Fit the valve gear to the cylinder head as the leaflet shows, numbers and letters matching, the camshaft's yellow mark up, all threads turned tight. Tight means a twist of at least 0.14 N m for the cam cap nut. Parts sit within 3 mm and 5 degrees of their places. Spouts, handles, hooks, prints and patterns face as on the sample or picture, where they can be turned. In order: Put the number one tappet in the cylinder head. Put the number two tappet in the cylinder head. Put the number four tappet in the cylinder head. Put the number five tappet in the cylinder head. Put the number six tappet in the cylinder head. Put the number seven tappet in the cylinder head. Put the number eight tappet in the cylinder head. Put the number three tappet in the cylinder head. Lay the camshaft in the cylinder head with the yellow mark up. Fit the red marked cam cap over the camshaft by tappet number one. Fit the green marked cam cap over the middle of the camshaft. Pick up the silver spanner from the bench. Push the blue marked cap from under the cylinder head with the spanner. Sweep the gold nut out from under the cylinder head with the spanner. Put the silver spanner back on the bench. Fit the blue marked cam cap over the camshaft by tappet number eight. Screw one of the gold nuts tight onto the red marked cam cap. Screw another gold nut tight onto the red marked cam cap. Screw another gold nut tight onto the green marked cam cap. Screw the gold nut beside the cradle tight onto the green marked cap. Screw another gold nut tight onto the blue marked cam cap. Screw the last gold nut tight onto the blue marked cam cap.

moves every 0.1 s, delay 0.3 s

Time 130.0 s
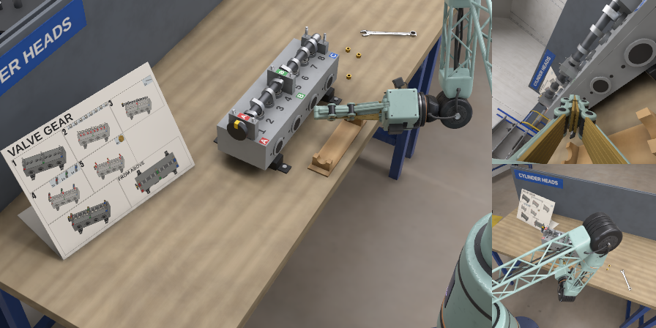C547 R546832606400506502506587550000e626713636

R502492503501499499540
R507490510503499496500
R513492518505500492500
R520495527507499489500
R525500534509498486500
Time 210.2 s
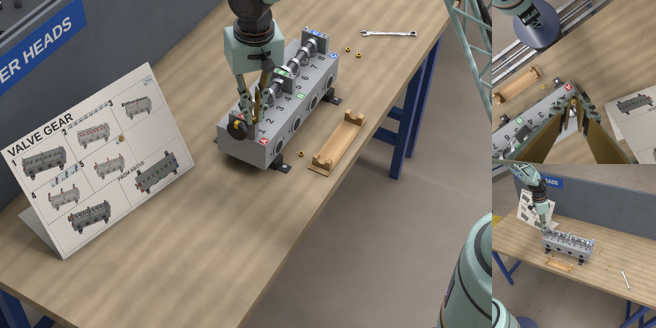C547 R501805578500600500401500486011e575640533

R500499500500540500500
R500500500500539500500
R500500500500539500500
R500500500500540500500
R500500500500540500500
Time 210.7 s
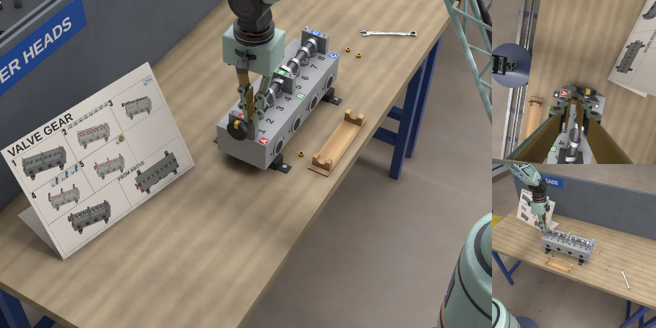C547 R501805578500600500419500558011e575640533

R500499500500540500500
R500500500500540500500
R500500500500540500500
R500500500500540500500
R500500500500539500500
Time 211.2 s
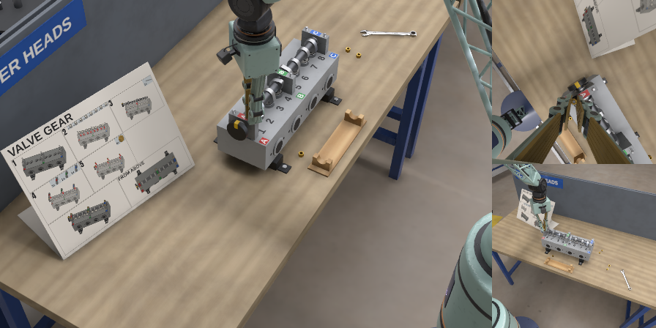C547 R501805578500600500482500598011e575640533

R500500500500540500500
R500500500500540500500
R500500500500540500500
R500500500500540500500
R500500500500539500500
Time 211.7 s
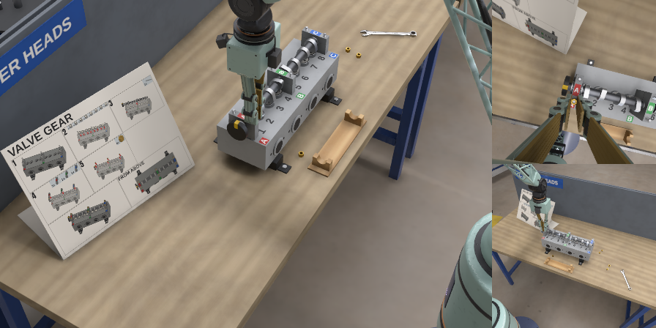C547 R501805578500600500555500583011e575640533

R500500500500539500500
R500500500500540500500
R500500500500540500500
R500500500500540500500
R500500500500540500500
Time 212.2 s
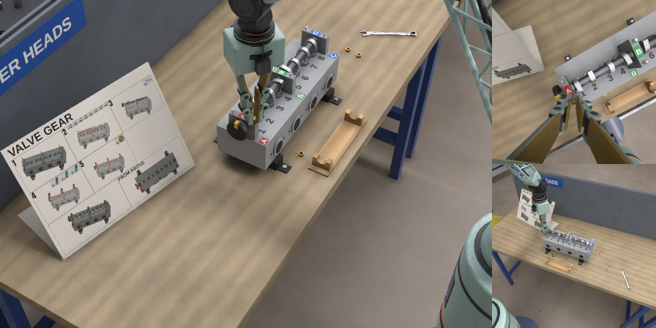C547 R501805578500600500595500530011e575640533

R500500500500539500500
R500500500500540500500
R500500500500540500500
R500500500500540500500
R500500500500540500500
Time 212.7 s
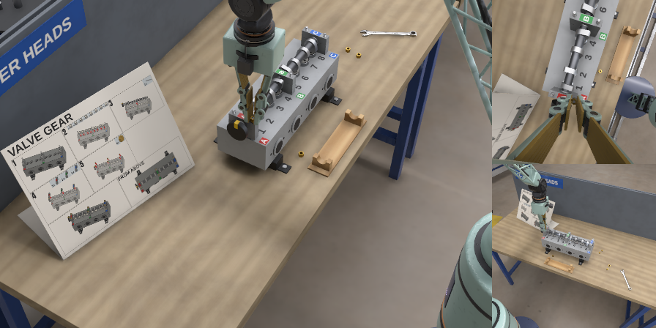C547 R501805578500600500586500449011e575640533

R500500500500539500500
R500500500500539500500
R500500500500527500500
R500500500500512500500
hold
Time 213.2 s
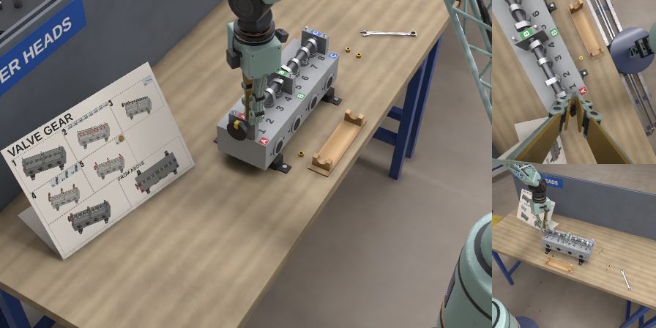C547 R501805578500600500529500404012e575640533

hold
R500500500500502500510
hold
hold
hold
hold
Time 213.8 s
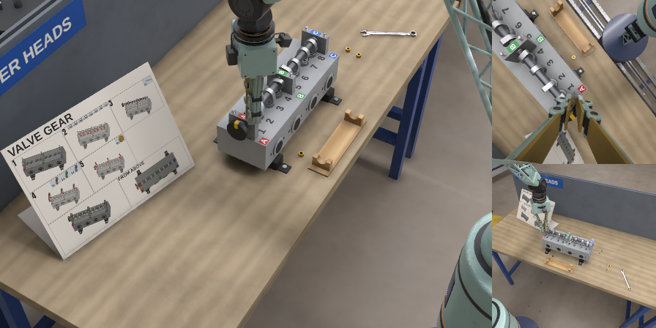C547 R501805578500600500520500402014e575640533

hold
R500495501
R501490502500499500508
R503487507500496500500
R504487513500493500500
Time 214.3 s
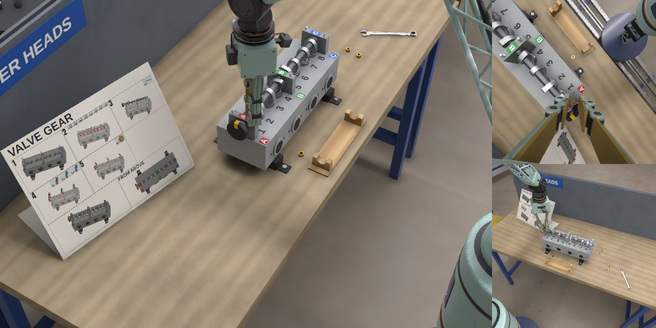C547 R501804578500600500519500402022e576640532

R507490522500488500500
R509495528500484500500
R511499531500483500500
R511500532500482500500
R511500533501482500500
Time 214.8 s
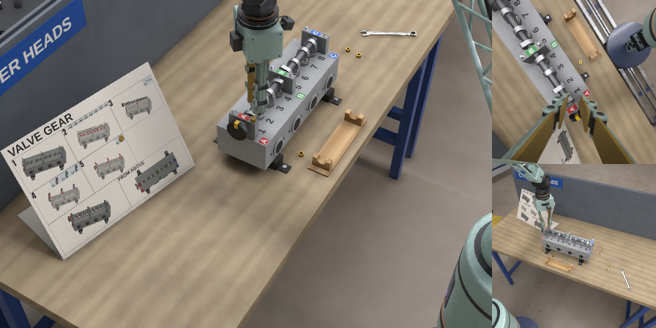C547 R503798585500600500533500406030e579639534

R511501533501482499500
R511500533501482499500
R511500533501482500500
R511500533501482500500
R511500533502482500500
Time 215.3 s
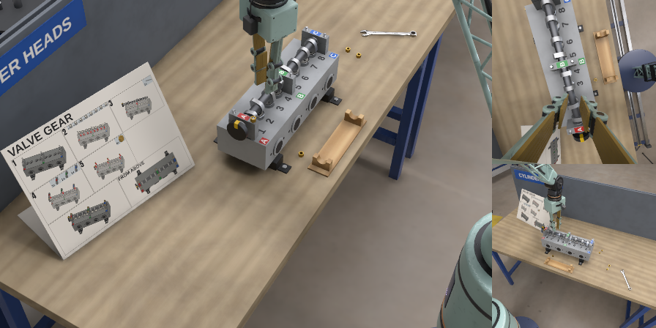C547 R509798603500600499563499422030e581641543

R511501532502482500500
R511500532501481500500
R511500532501482499500
R511500533502482499500
R511500532502482500500
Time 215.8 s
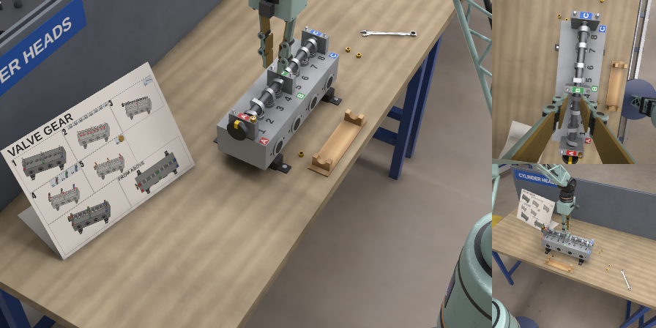C547 R516798623499600499588500452030e583645555

R511500532501482500500
R511501533501482500500
R510501533501482500500
R511500532501482500500
R511500533502482500500
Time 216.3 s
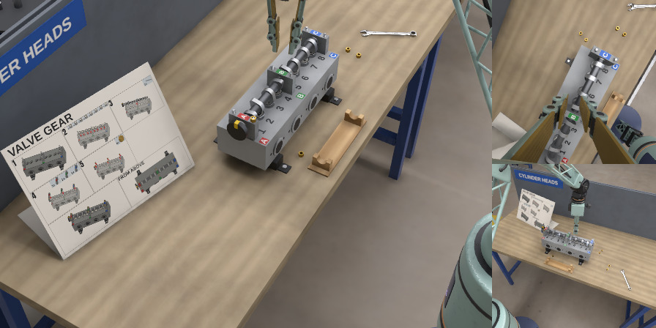C547 R522798641500600499599500485030e585649565

R511501533502482500500
R511500532501482500500
R511500532501482500500
R511501533501482500500
R511502532501482500500
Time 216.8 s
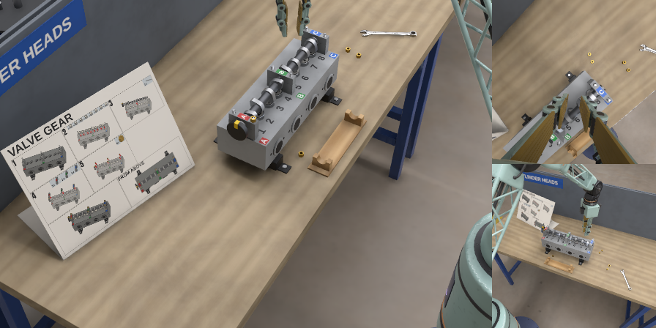C547 R528798657500600499599500517030e586654573

R511506532502482500500
R510516531502483500500
R509525528501485500500
R508537526501486500500
R507544522502487500500
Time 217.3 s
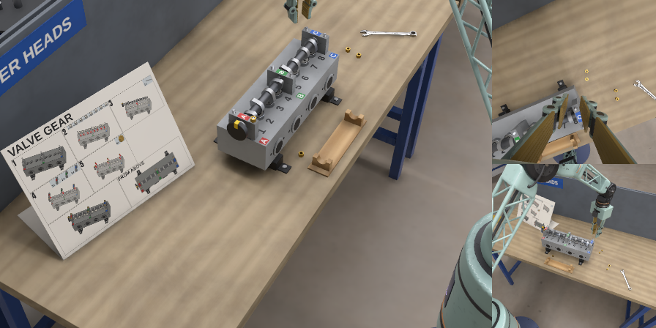C547 R534801676500600499585501553030e588663587

R507546519502490500500
R505546516502492500500
R503543511502494500500
R501541505502497500500
R501536502
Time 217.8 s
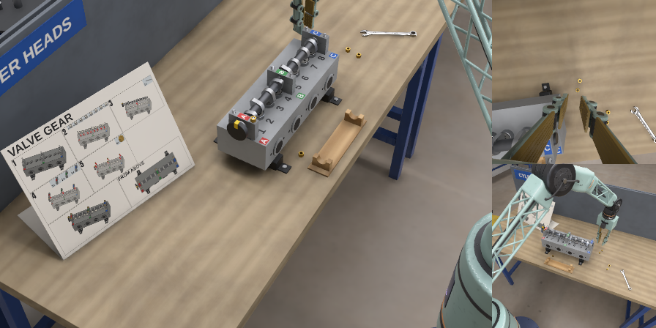C547 R538824688500600499571501570030e586677601

R500531500
R500523499
R499514499
R499505500
R500501500
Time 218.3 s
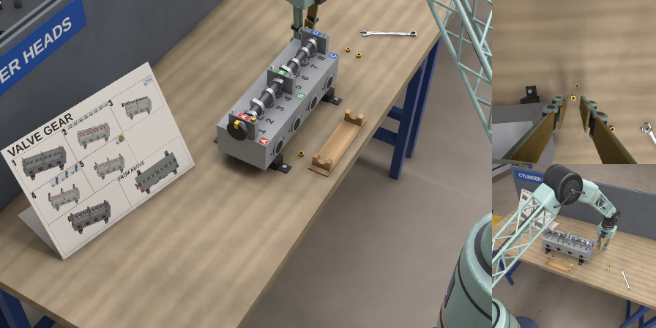C547 R539841689500600499569500572030e583685606

hold
hold
R500508499
R500514499500499500470
R500514500
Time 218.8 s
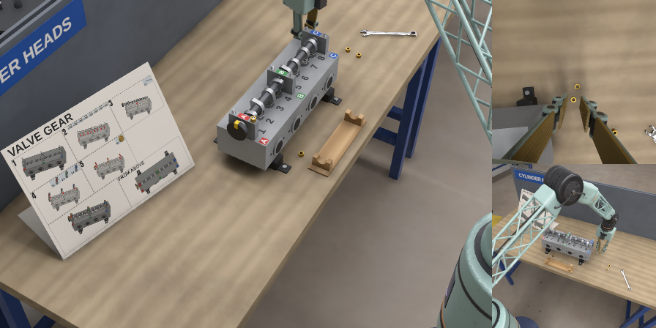C547 R539844689500600500569500572030e583687607

R500507500
hold
hold
hold
hold
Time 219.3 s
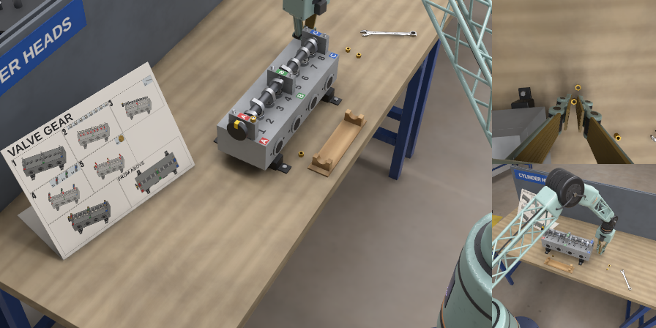C547 R539849689500600500569500573012e582689609

R500496500
R499488499
R499474498
R499463497499498500500
R498453494499496500500
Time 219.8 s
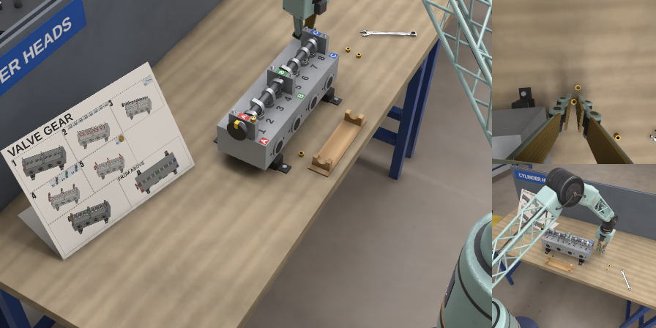C547 R539846689500600500569500573011e582688608

R496449492499495500500
R494447489499493499500
R494448487499492499500
R493450485499490499500
R492454483499488500500
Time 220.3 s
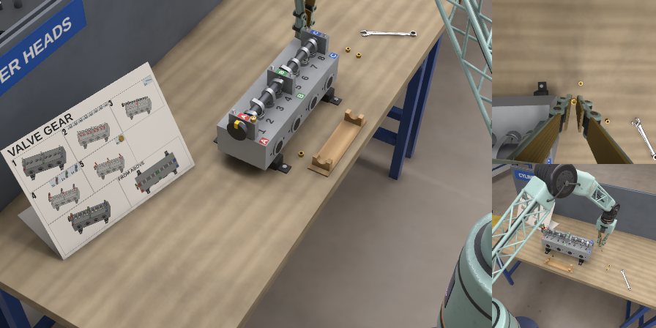C547 R537821685499600501563500578011e586674597

R489466479499486500500
R487477475499484499500
R486488472499482499500
R486495471499481500500
R486498471499481500500
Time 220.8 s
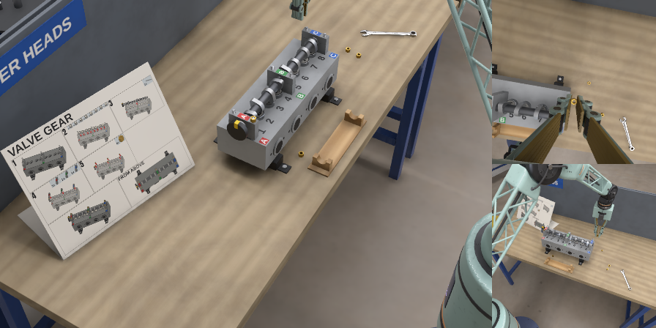C547 R532800675500600501542499591011e587662584

R486499470498481500500
R486499470498481500500
R486500471499481500500
R486499470499481500500
R486498471499481500500
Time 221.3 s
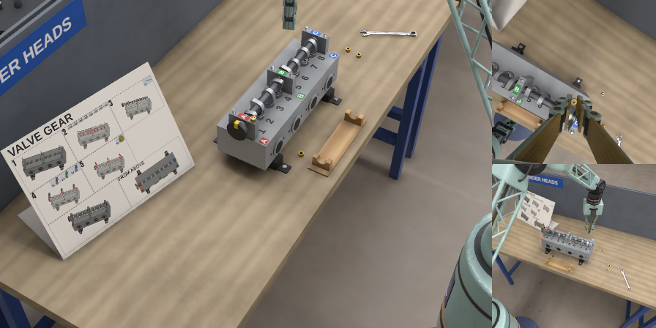C547 R524798659500600501507499600011e584656575

R486499471499481500500
R486499470499481500500
R486499470499481500500
R486499471499482500500
R486500471499482500500
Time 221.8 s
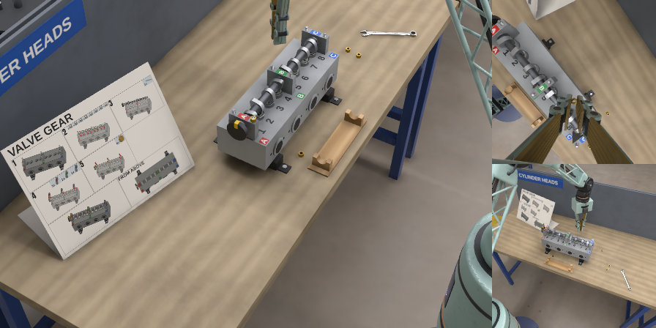C547 R516798642500600501470499595011e581651565

R486499470499481500500
R486499470499481501500
R485499471499481501500
R486499471498481500500
R486499470498481500500
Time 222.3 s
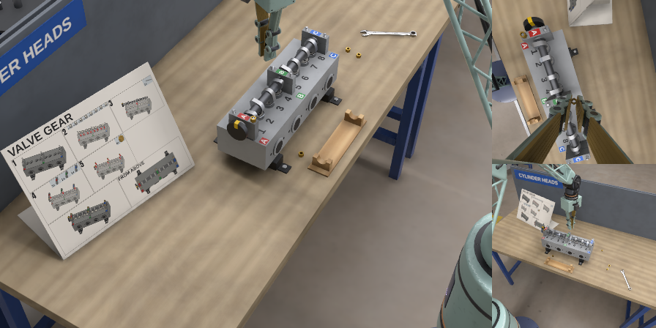C547 R508797626500600501438499579011e579648556

R486499470499481500500
R486499470499481500500
R486499471499481500500
R486499471499481500500
R486500470499482501500
